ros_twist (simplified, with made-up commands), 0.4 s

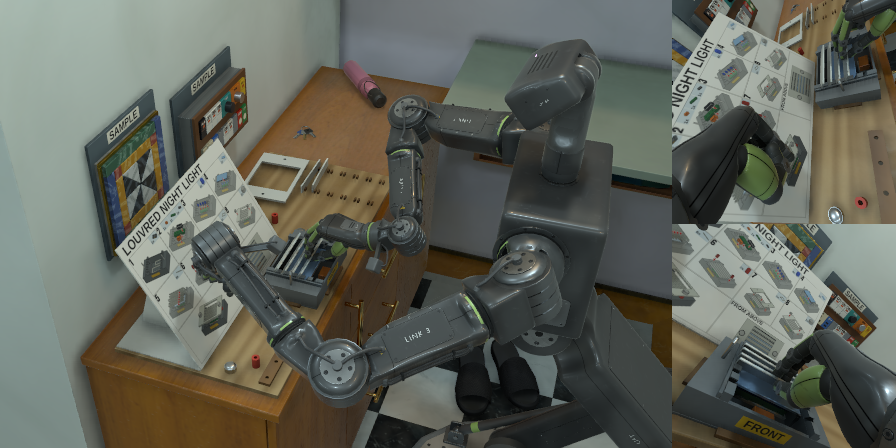R 481 -55 76, 57 -5 -82, 81 -9 57, 0, tips 14 40 124, 23 53 125, 6 54 125, -10 43 56, -22 42 51. L 573 176 144, 0 0 -100, -46 89 0, 0, tips 21 -44 80, 18 -46 124, 6 -44 74, -10 -40 66, -23 -39 60. Base. Camera 60 1225 1181, 22 -76 -61, -96 -29 2

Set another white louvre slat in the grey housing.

right_twist: {linear: {x: 0.004, y: -0.002, z: -0.004}, angular: {x: 0.04, y: 0.00, z: 0.04}}
right_gripper: {position: 0.000}
right_thumb: {thumb_x: 0.000, thumb_y: 0.000, thumb_z: 0.000}
right_index: {index_x: 0.000, index_y: 0.000, index_z: 0.000}
right_middle: {middle_x: 0.000, middle_y: 0.000, middle_z: 0.000}
right_ring: {ring_x: 0.000, ring_y: 0.000, ring_z: 0.000}
right_little: {little_x: 0.000, little_y: 0.000, little_z: 0.000}
left_twist: {linear: {x: 0.000, y: 0.000, z: 0.000}, angular: {x: 0.00, y: 0.00, z: 0.00}}
left_gripper: {position: 0.000}
left_thumb: {thumb_x: 0.000, thumb_y: 0.000, thumb_z: 0.000}
left_index: {index_x: 0.000, index_y: 0.000, index_z: 0.000}
left_middle: {middle_x: 0.000, middle_y: 0.000, middle_z: 0.000}
left_ring: {ring_x: 0.000, ring_y: 0.000, ring_z: 0.000}
left_little: {little_x: 0.000, little_y: 0.000, little_z: 0.000}
cmd_vel: {linear: {x: 0.000, y: 0.000}, angular: {z: 0.000}}
